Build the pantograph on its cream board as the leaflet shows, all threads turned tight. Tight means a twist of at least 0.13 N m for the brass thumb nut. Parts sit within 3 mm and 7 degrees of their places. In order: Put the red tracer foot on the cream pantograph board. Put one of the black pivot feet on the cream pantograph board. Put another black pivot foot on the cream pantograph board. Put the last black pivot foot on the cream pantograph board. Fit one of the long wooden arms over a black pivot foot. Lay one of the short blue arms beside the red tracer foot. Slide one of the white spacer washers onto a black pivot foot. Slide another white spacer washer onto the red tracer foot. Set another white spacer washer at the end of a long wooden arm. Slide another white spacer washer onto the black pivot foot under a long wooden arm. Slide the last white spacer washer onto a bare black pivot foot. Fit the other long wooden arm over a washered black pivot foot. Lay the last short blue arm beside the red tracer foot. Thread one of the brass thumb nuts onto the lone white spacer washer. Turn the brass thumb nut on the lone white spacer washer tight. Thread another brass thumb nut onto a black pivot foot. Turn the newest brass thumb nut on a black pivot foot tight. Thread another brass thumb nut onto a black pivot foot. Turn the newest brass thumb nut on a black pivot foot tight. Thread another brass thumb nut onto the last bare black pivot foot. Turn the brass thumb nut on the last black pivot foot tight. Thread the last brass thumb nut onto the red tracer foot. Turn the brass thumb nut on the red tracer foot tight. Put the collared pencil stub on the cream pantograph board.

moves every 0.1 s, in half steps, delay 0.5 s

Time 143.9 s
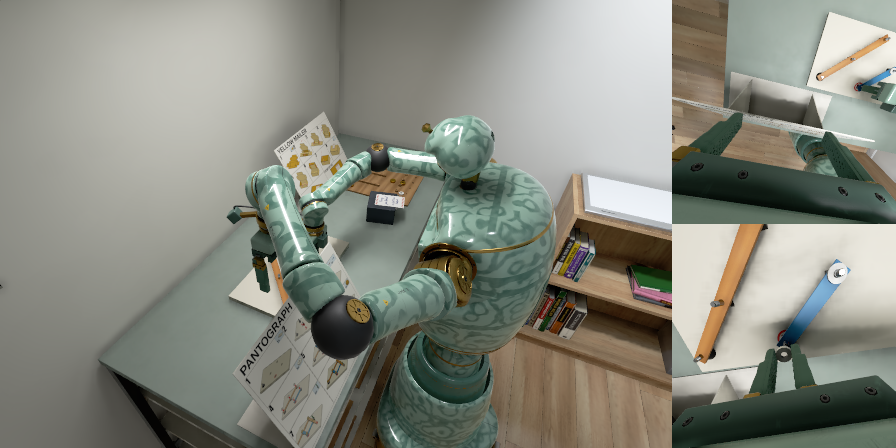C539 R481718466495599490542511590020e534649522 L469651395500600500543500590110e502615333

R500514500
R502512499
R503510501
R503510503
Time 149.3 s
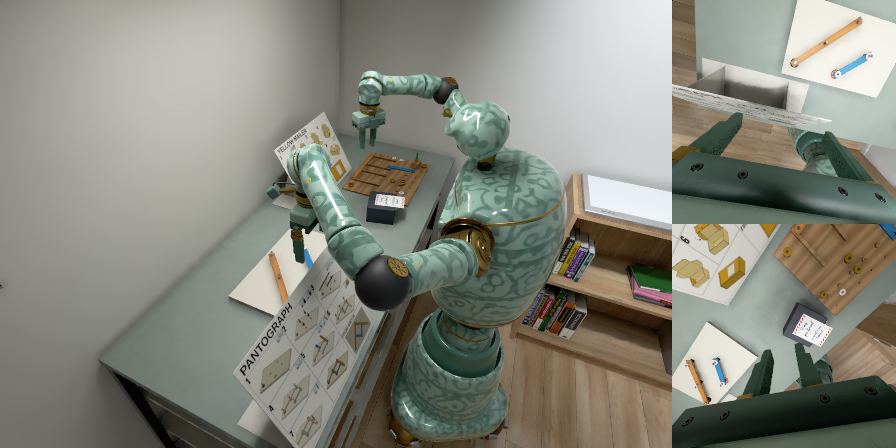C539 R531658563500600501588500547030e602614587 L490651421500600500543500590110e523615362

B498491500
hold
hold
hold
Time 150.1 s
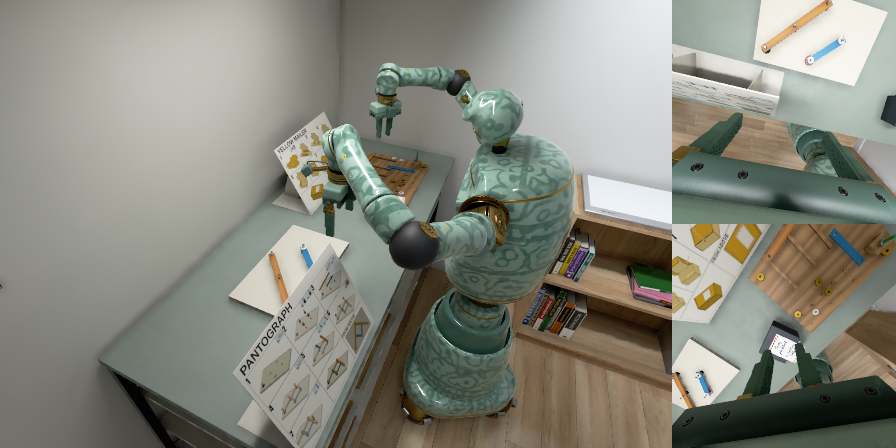C539 R544658580500600501588500547030e613614602 L502651438500600500543500590110e535615377

hold
hold
R507510502500496500500
R512524504500490500500
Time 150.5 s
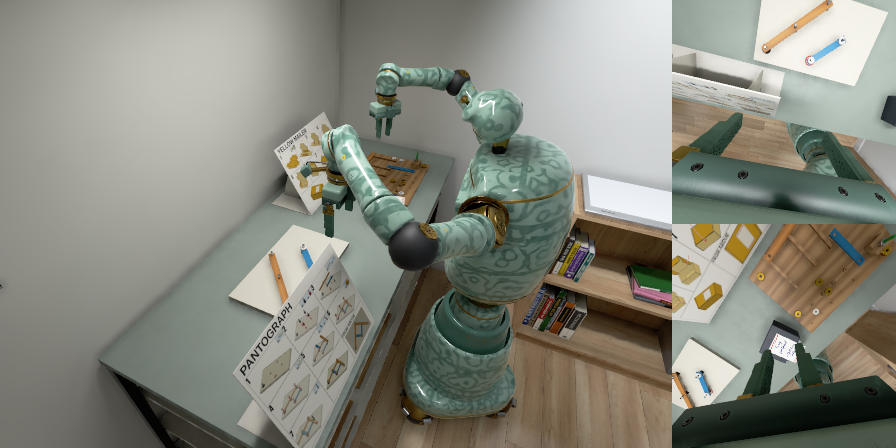C539 R544658581500600501588500547030e613614602 L503651439500600500543500590110e535615377

R522550509500480500500
R532572513500470500500
R540588514500466500500
R543598515500462500500
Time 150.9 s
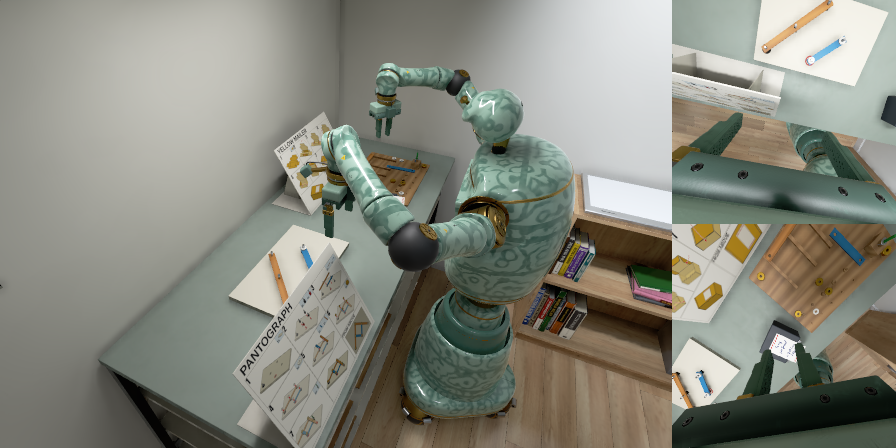C539 R544658581500600501588500548030e614614602 L503651438500600500543500590110e535615377

R544602517500462500500
R544604517500460500500
R544604517500460500500
R544602517500462500500
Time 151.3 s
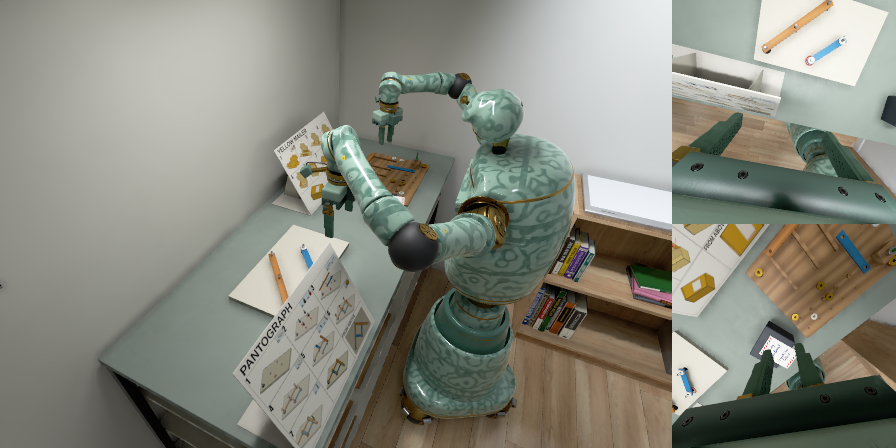C539 R550670583500600501579500562030e619622607 L502651438500600500543500590110e535615377

R544602517500462500500
R544600517500462500500
R541596516500464500500e529530505
R536582513500468500500
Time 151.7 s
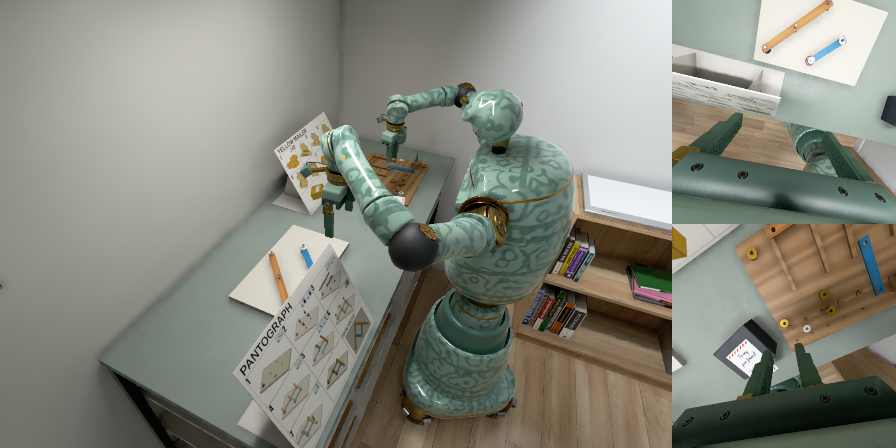C539 R559692586500600500558500581030e628632612 L502651438500600500543500590110e535615377

R528558509500476500500
R516534505500484500500
R508516504
R503504501
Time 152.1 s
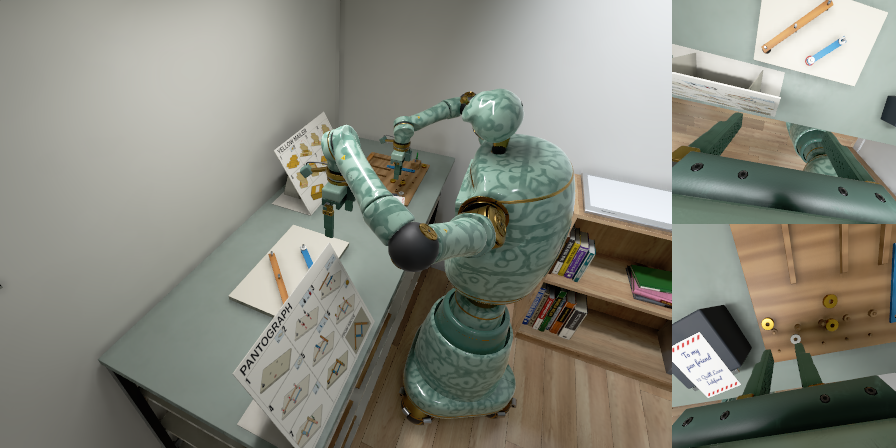C539 R568714589500600500533500594030e634641613 L503651438500600500543500590110e535615377

hold
hold
R501504497
R501512497
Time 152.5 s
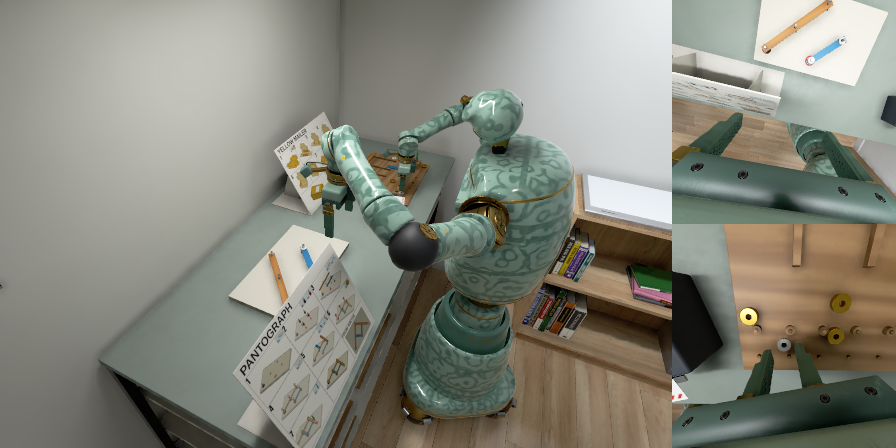C539 R573725591500600500518500598030e637644613 L503651438500600500543500590110e535615377

R501522497
R499528498501500502500
R500526500
R500518500
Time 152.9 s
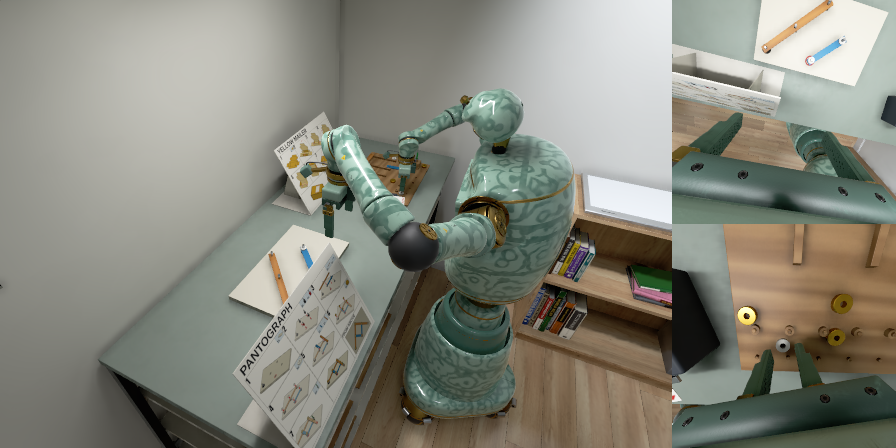C539 R573726591500600500518500598030e637644613 L503651438500600500543500590110e535615377

R502508499
hold
hold
R500500500500500500469
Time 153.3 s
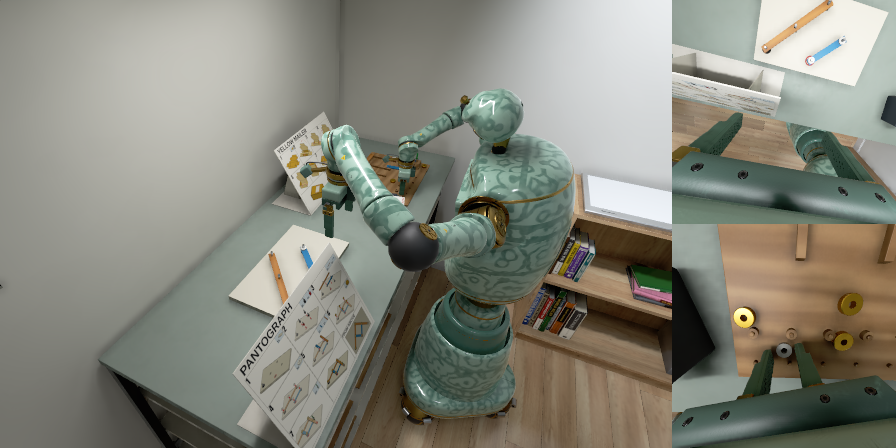C539 R573731591500600500518500598030e635646613 L502651438500600500543500590110e535615377

hold
hold
hold
hold
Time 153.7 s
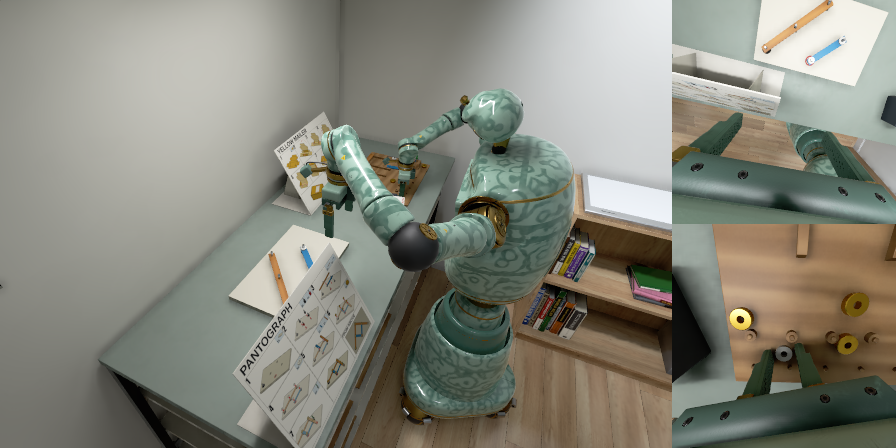C539 R573732591500600500518500598030e635646613 L503651438500600500543500590110e535615377

hold
R500486500
R499468498
R492438496500498500500
R485414494500496500500
R473398490500494500500e489458497
R461394485499490498500e471452495
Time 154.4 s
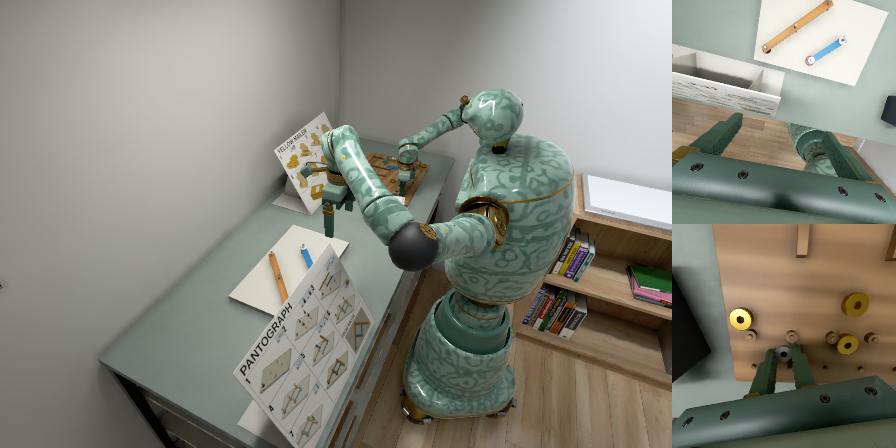C539 R573732591500600500518500598021e635646613 L503651438500600500543500590110e535615377

R454390482499488498500e461448492
R451390480500488500500
R453390480500488500500
R453388480500488500500
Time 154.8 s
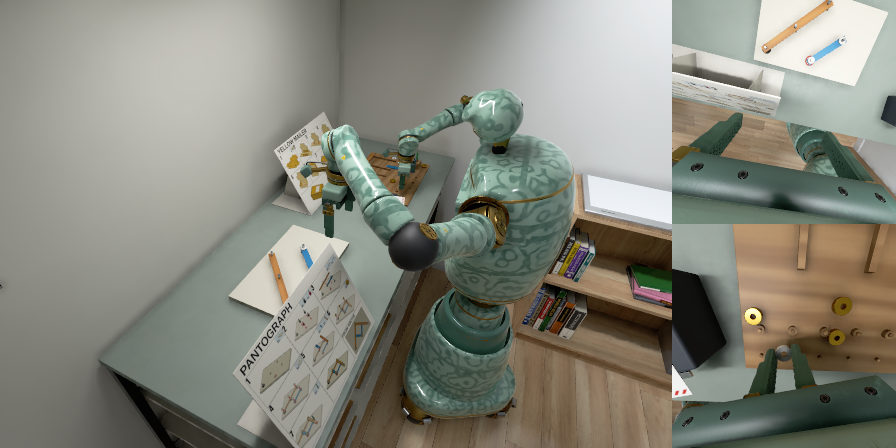C539 R571718590499600500516500599021e636640613 L503651438500600500543500590110e535615377

R451390480500488500500
R451392480500488500500
R454396482500490500500
R459404484500490500500
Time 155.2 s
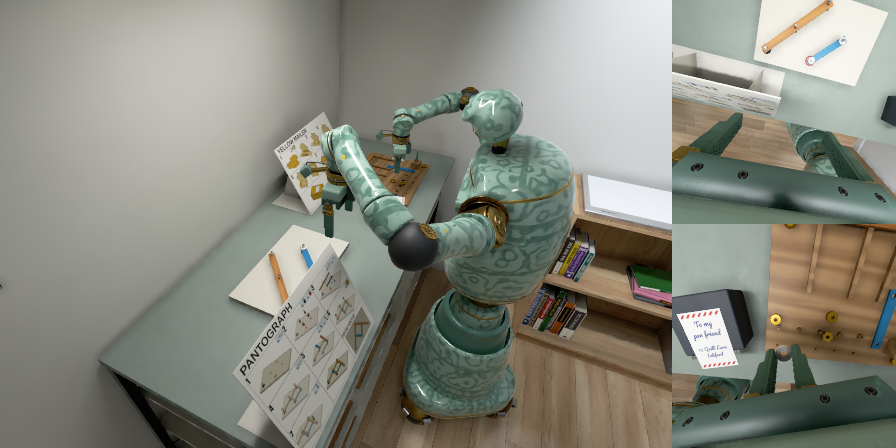C539 R561695587499600500508500600021e628629611 L503651438500600500543500590110e535615377

R471428489500492500500
R483454493
R493478498500498500500
hold
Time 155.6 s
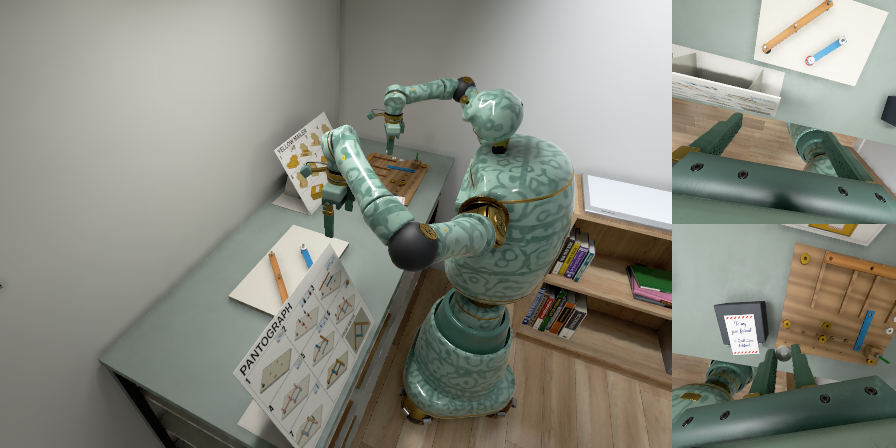C539 R550672583500600500499500600021e618618605 L502651438500600500543500590110e535615377

hold
hold
hold
B500502500
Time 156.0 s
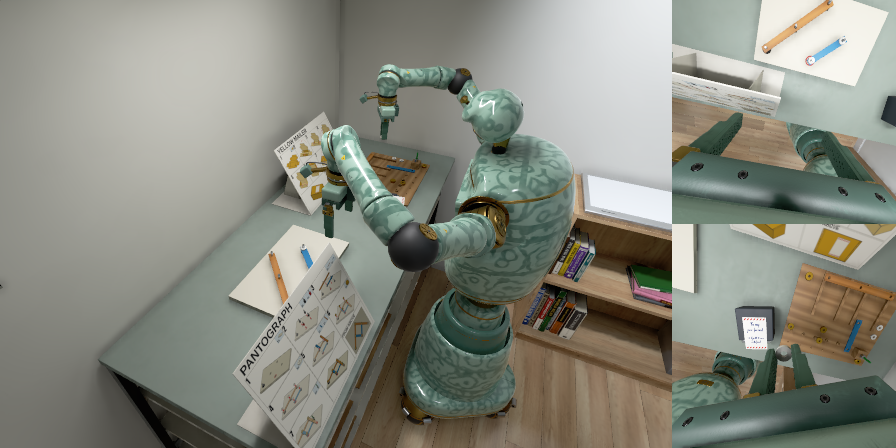C539 R545658581500600500495500600021e614611601 L502651438500600500543500590110e535615377

B501508500
B502516500
B503525500
B504534499
B505542499
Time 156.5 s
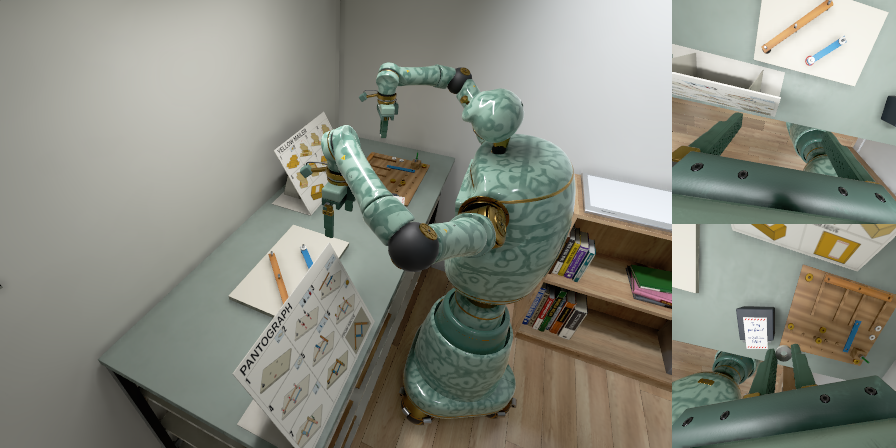C539 R545658581500600500494500600021e614612601 L502651438500600500543500590110e535615377

B506548499
B507553500
B508558499
B508562499
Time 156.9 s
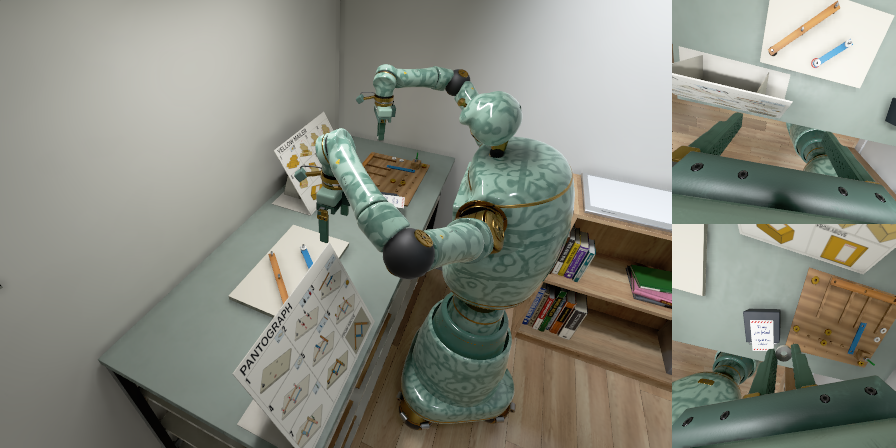C539 R540658573500600500495500600021e609612593 L497651430500600500543500590110e530615368

B508564499
B508566499
B508564499
B508563499
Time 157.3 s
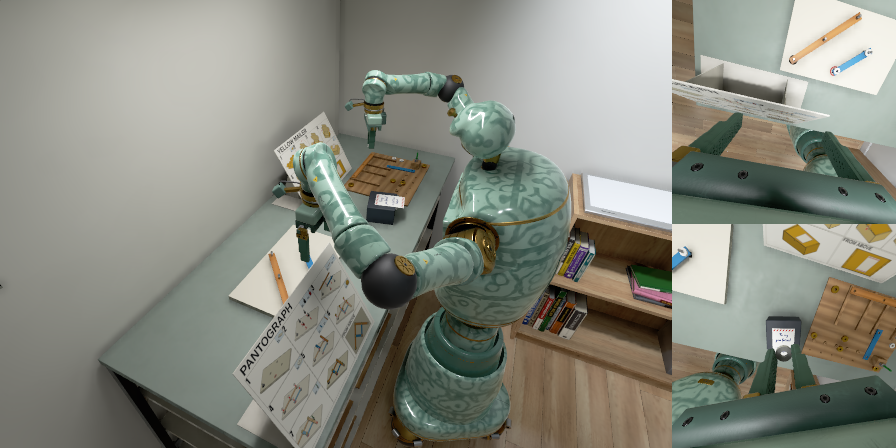C539 R528658554500600500495500600021e597612574 L485651412500600500543500590110e517615350

B508561499
B507557499
B506553500
B505545500
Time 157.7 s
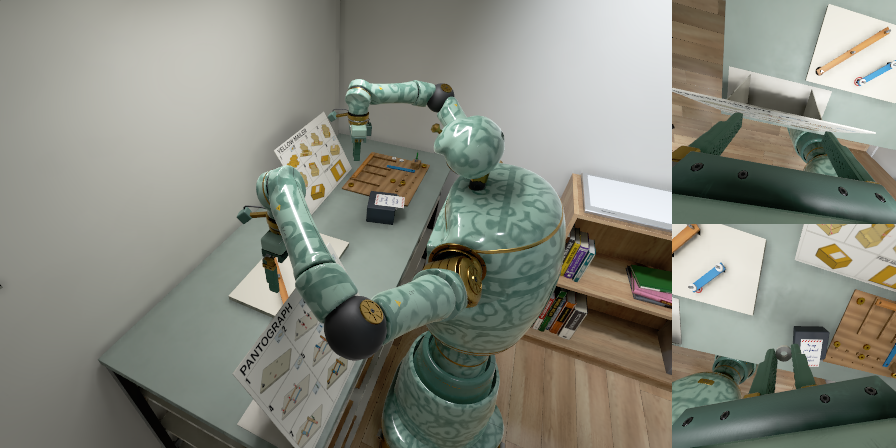C539 R513658531500600500495500600021e583612551 L470651389500600500543500590110e503615327

R503500501 B505539500
B504531499
B503523499
B502514500
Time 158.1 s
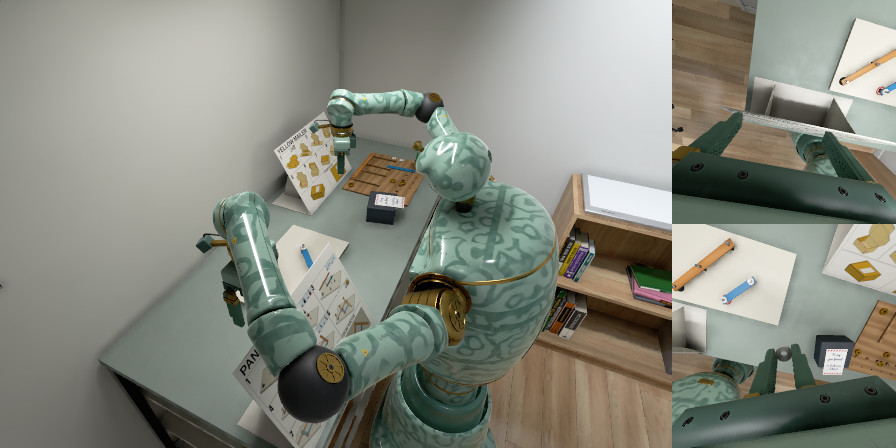C539 R500658510500600500495500600021e570612531 L457651368500600500543500590110e489615307

hold
hold
R502502499 B500500500
R494510487500496500500
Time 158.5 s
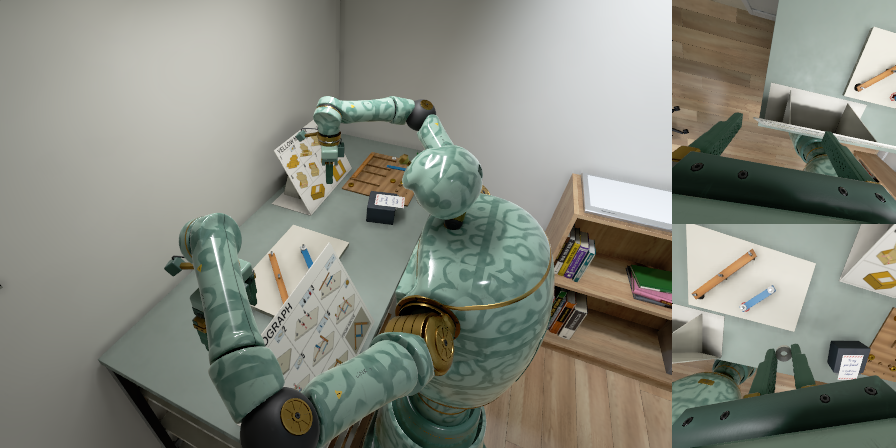C539 R493658499500600500496500600021e563612519 L449651357500600500544500590110e482615295

R481522469499488498500
R467548446497478499500
R454570429497472499500
R448586416495468498500
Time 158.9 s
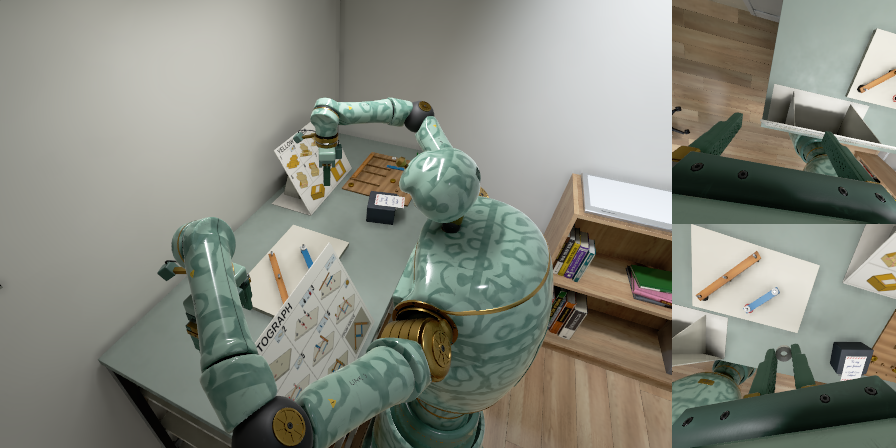C539 R492658498500600500496500600021e562612518 L449651356500600500544500590110e481615294

R447592413495468498500
R447594413496466499500
R447594413496466499500
R450592409494468500500
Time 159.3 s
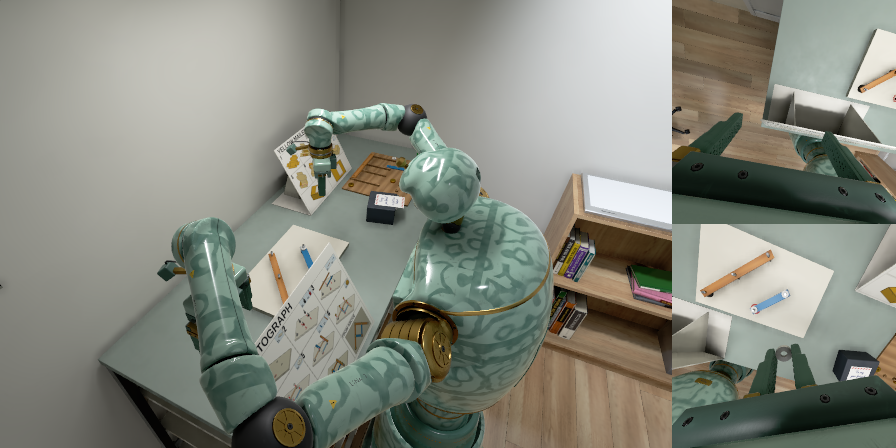C539 R486668488502600499482501598021e552615515 L449651356500600500544500590110e481615294

R457592405494468500500
R469588397494468502500
R478584391496470501500
R480580393496470501500
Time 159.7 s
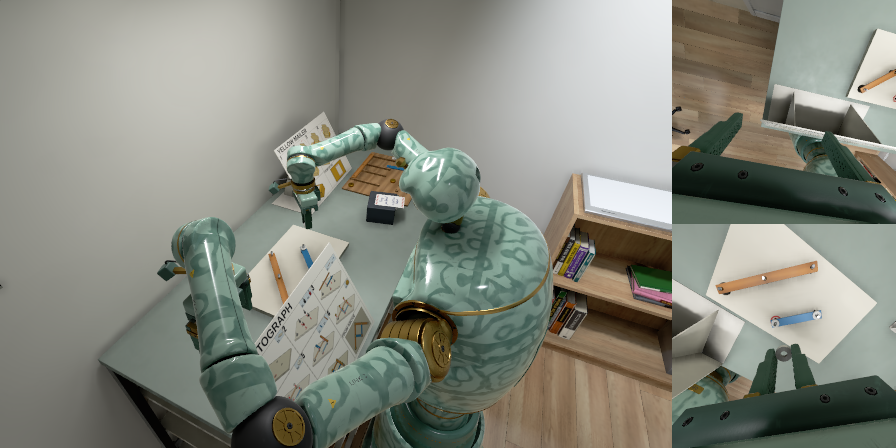C539 R475687470505600497459505591021e535625507 L449651356500600500544500590110e481615294

R479578397494472500500
R481562420494478500500
R483538451496484501500
R490518476
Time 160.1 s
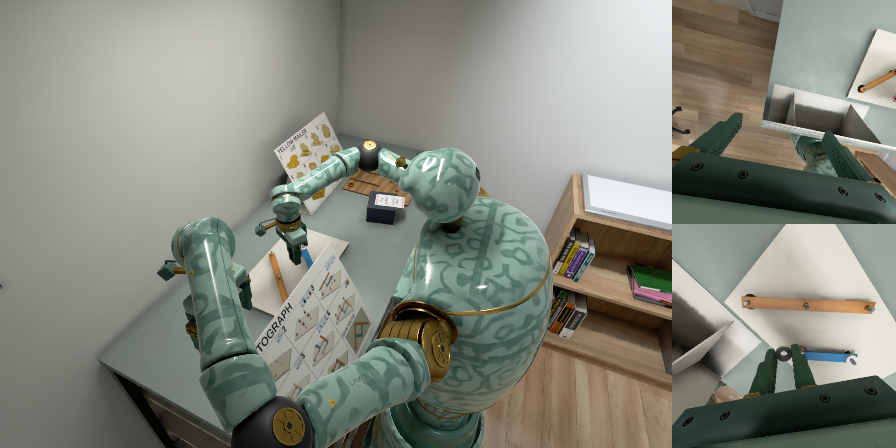C539 R468706448506600494439508579021e521636494 L449651356500600500544500590110e481615294

R497506492
hold
hold
hold
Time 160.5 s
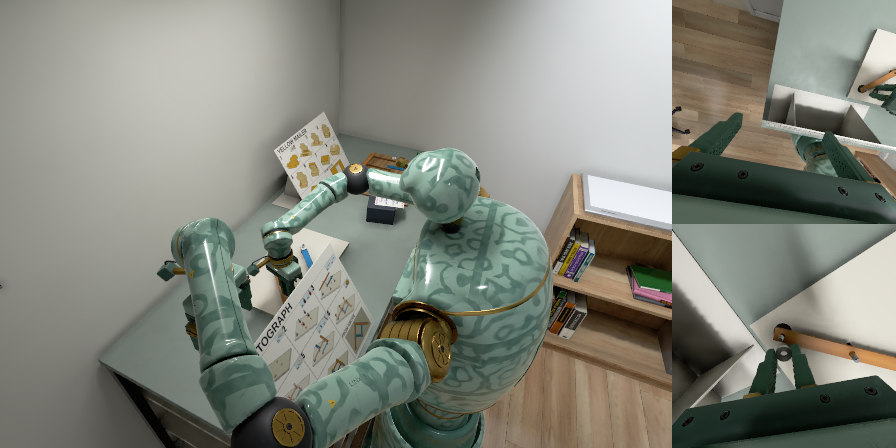C539 R464719432508599492427511568021e514646480 L449651356500600500544500590110e481615294

R502504499
R503510501
R503514501
R501512502
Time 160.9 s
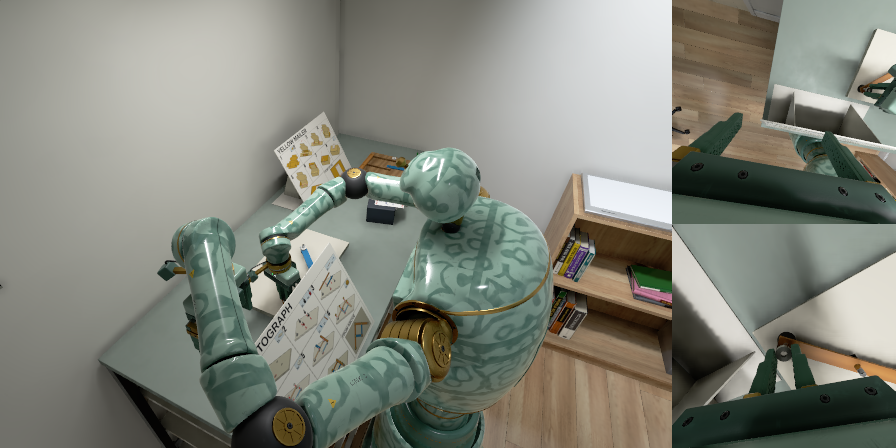C539 R463720431508599492426511567021e514646480 L449651356500600500544500590110e481615294

R498510501
R498510501
R500510500
R501508502503498501500
R501506502506498506500
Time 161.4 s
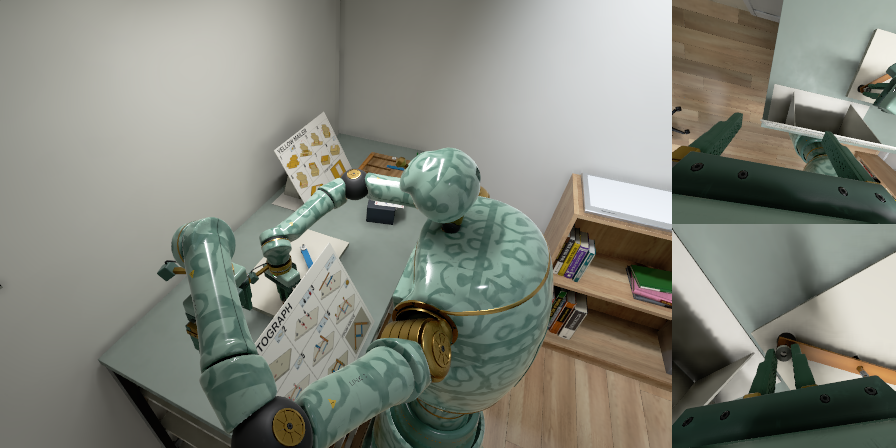C539 R464722431508599492427511567021e514648480 L449651356500600500544500590110e481615294

R500504500510500509500
R500504500510502511500
R502502499508500510500
R502502499
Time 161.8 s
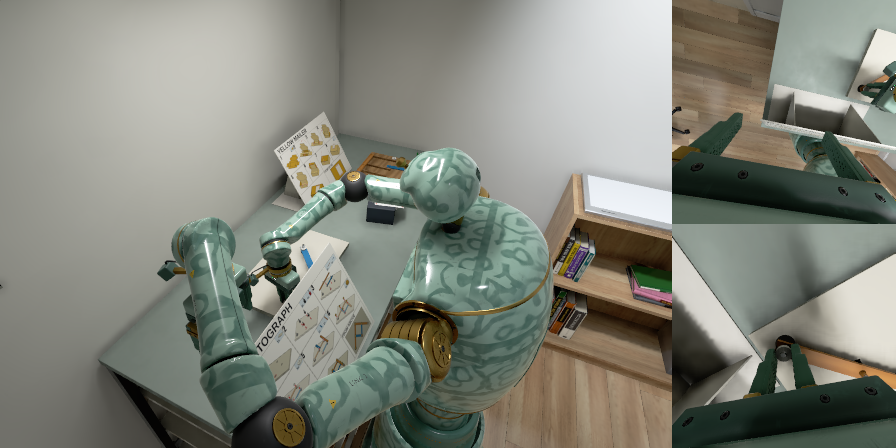C539 R463724431508599492426511567021e513649479 L449651356500600500544500590110e481615294

hold
R502500499500500500500
hold
hold
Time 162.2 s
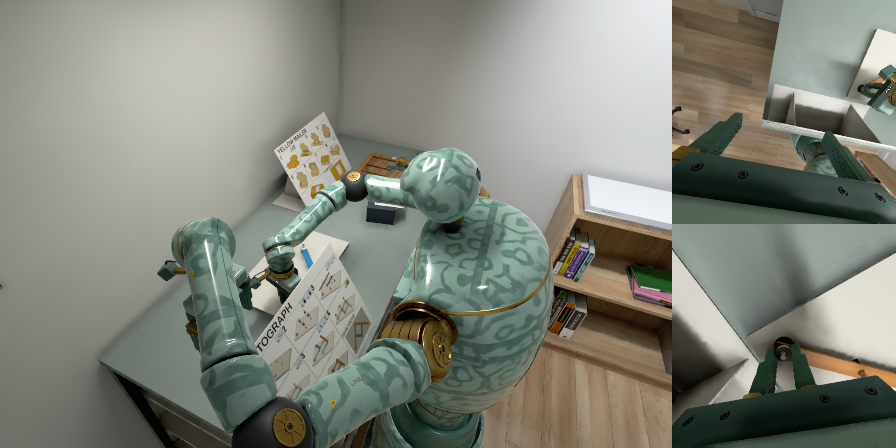C539 R463725431501600499426501567021e513648479 L449651356500600500544500590110e481615294

R500500500500500500510
R500500500500500500509
hold
hold
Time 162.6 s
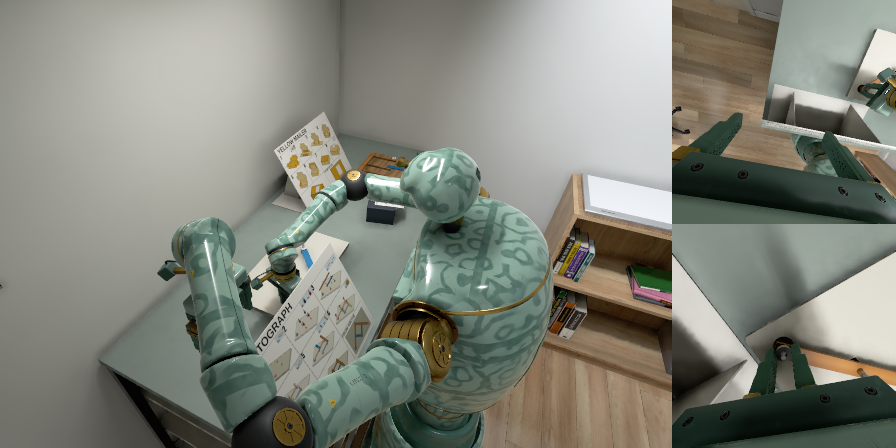C539 R464725431500600500426500567021e513647479 L449651356500600500544500590110e481615294

R500498500
R500484500
R499464504
R491432524500502500500
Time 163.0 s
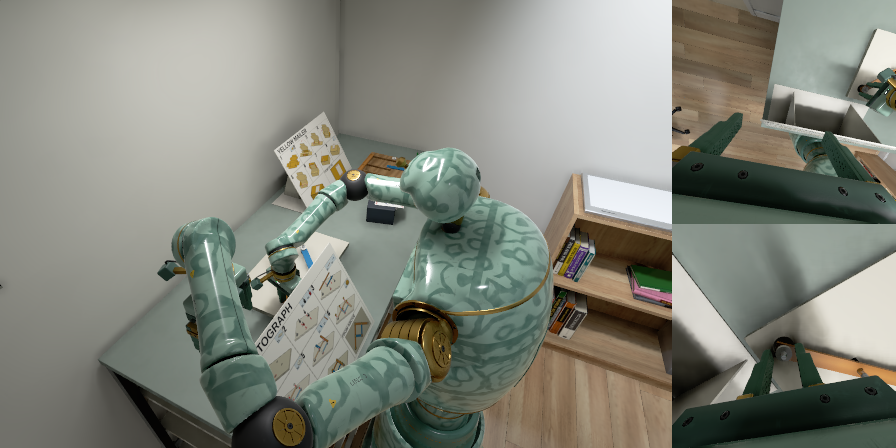C539 R463725431500600500426500567030e513648479 L449651356500600500544500590110e481615294

R485410548500506500500
R489398573500512500500
R503402588500516500500
R524400593500520500500
R543402589502524499500
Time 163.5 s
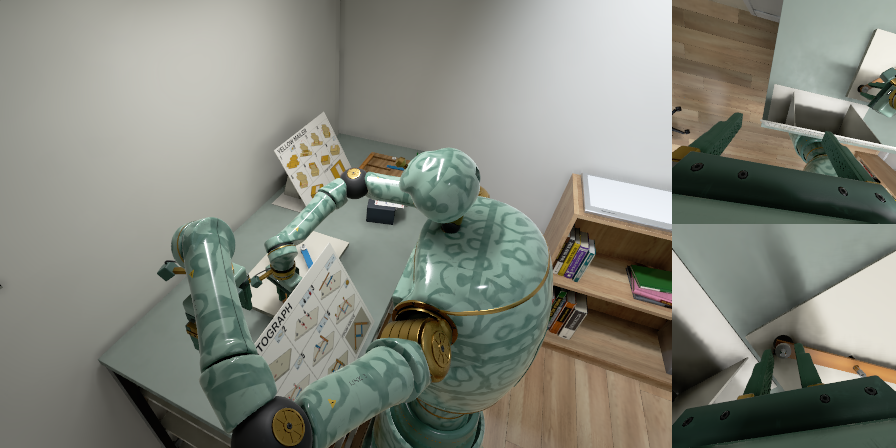C539 R463720432500600500426500567030e514643481 L449651356500600500544500590110e481615294

R552402584501526497500
R554400583499526498500
R555400585499526498500
R556402584501526497500
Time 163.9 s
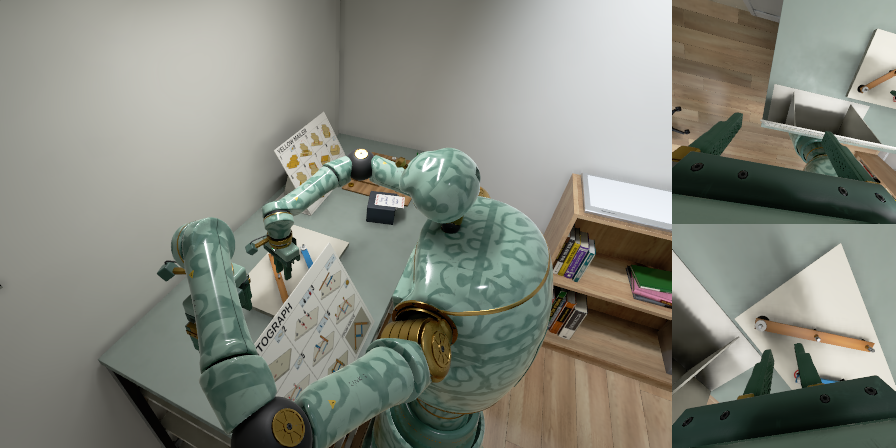C539 R462700448499600500432499574030e521630492 L449651356500600500544500590110e481615294

R557408586501526497500
R560418589502528499500
R561444591500528500500
R558468590499528498500
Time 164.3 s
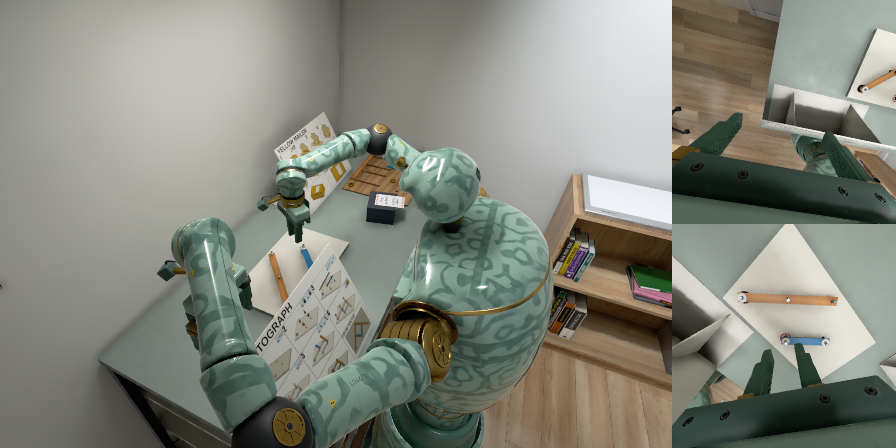C539 R472679465499600500447500585030e536618505 L449651356500600500544500590110e481615294

R545488569501522497500
R528496545501514497500
R513500521
hold
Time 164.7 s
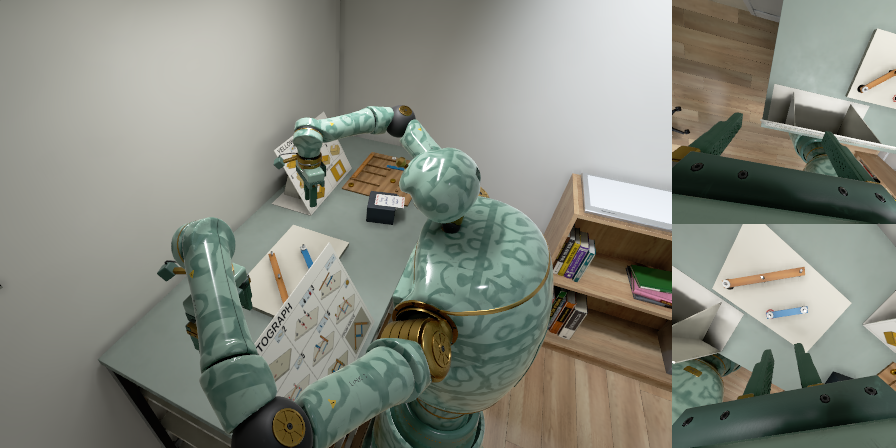C539 R483661484499600500464499593030e553610513 L449651356500600500544500590110e481615294

hold
hold
B500498500
B500492500
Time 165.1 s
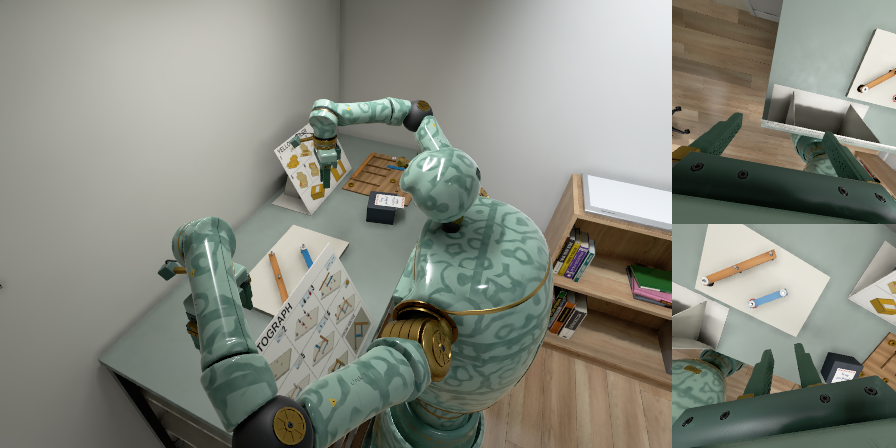C539 R492658497500600500477500597030e561611517 L449651356500600500544500590110e481615294

B500483500
B500474500
B500466501
B500459501
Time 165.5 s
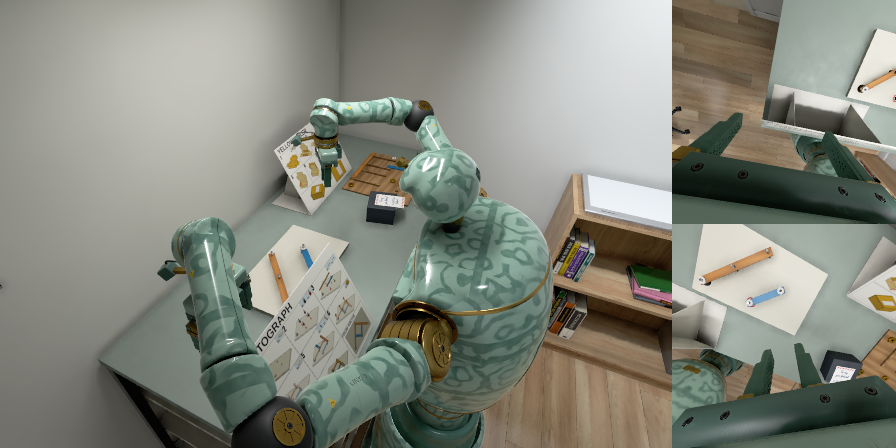C539 R492658497500600500477500597030e561611517 L449651356500600500544500590110e481615294

B500452501
B500447501
B500442501
B499439501
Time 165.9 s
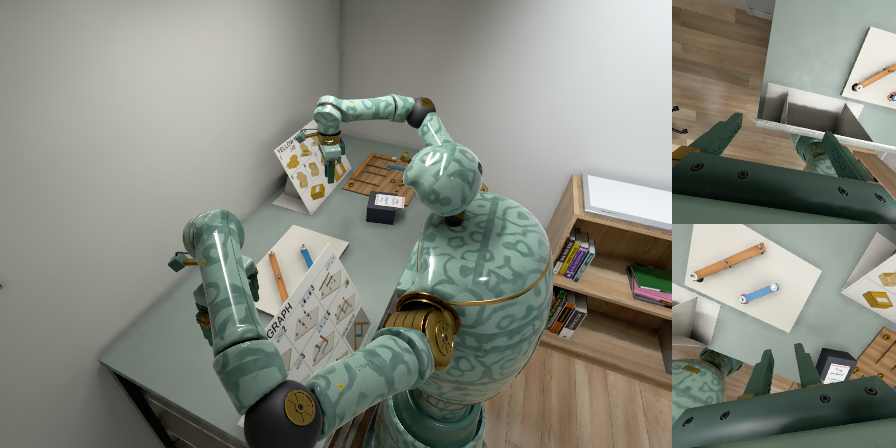C539 R496658506500600501477500597030e565611526 L453651365500600500544500590110e485615303

B499437501
B500437501
B500438500
B500440501
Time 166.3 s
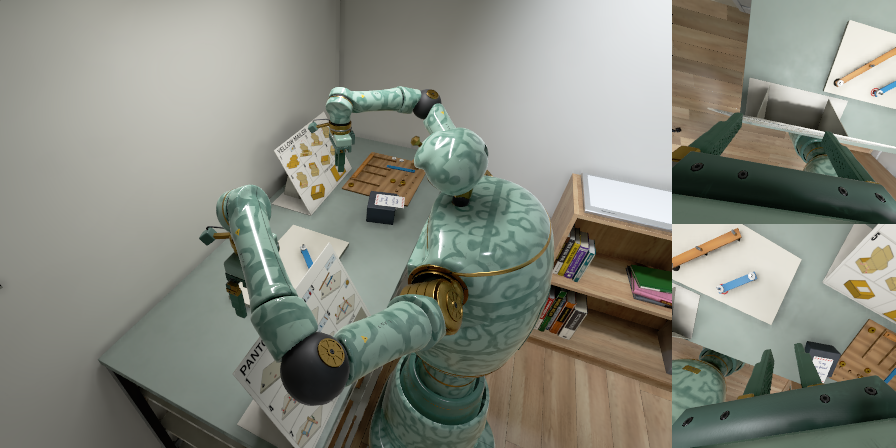C539 R505658525500600500477500597030e574611546 L463651384500600500543500590110e495615322

B500444501
B500448501
B499454500
B500461500
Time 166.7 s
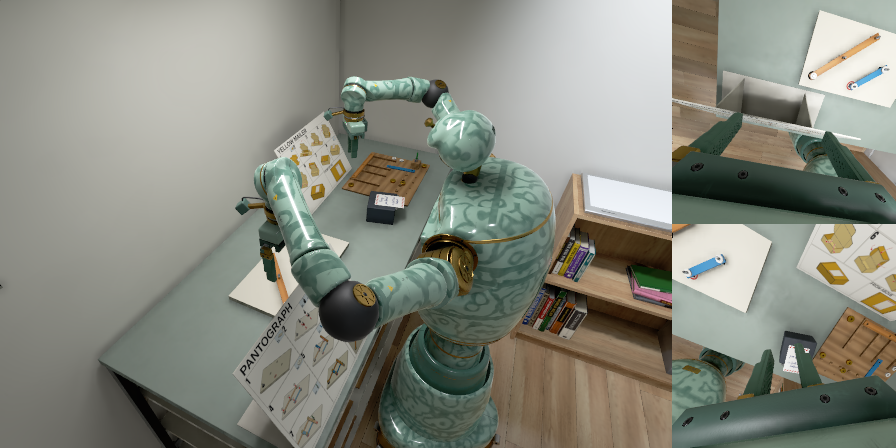C539 R516658549500600500476500597030e586611569 L474651408500600500543500590110e507615346

B500470500
B500478501
B500487501
hold
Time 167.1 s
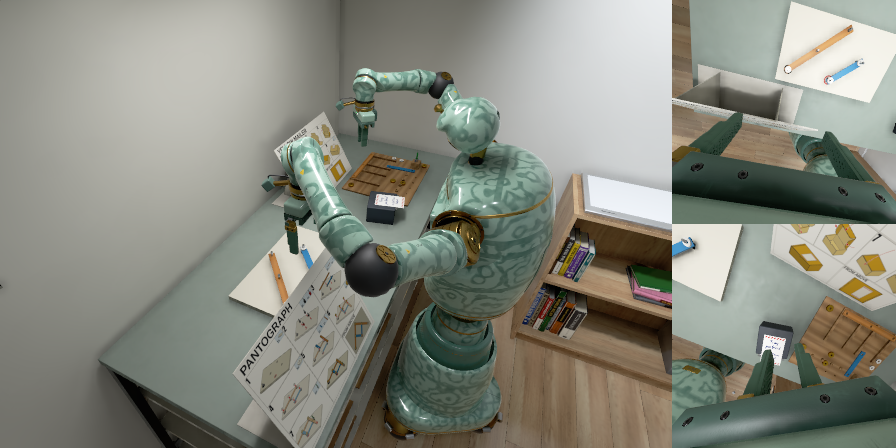C539 R526658569500600500476500597030e595611589 L484651428500600500543500590110e516615366

hold
hold
hold
hold
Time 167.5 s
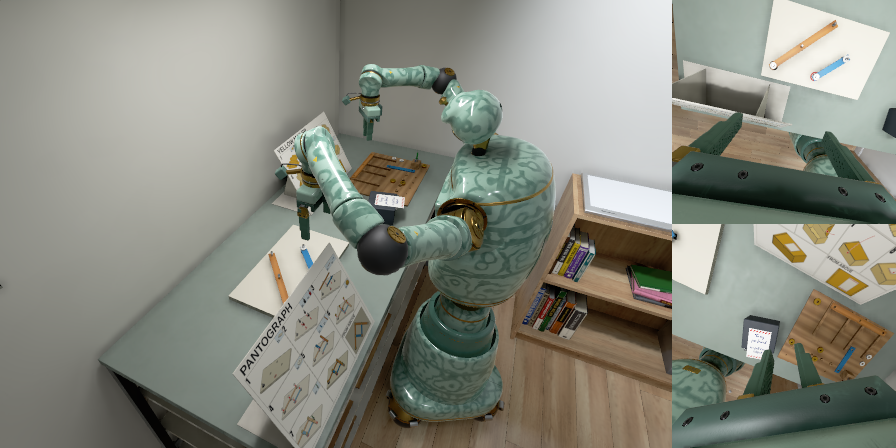C539 R530658578500600500476500597030e599611598 L489651437500600500543500590110e521615375

hold
hold
R509498514
R521502531
